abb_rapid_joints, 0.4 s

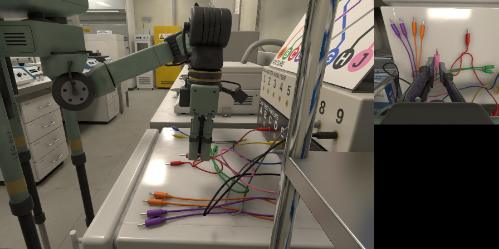R joints -37 107 78 113 -114 -94 96, 609 -166 92, -5 0 -100, -9 100 0, 10. Torso joints 618. Base. Camera 638 -609 309, -12 94 -33, 99 13 0
MoveAbsJ [-37.4,107.5,77.9,113.4,-113.8,-94.0,96.2], vmax, fine, tool0;
g_MoveTo 10.3;
Set_torso [618.1];
Set_base [0.0,0.0,0.0];

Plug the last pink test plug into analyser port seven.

MoveAbsJ [-38.5,110.3,77.1,109.7,-116.1,-93.3,64.1], vmax, fine, tool0;
g_MoveTo 0.0;
Set_torso [617.2];
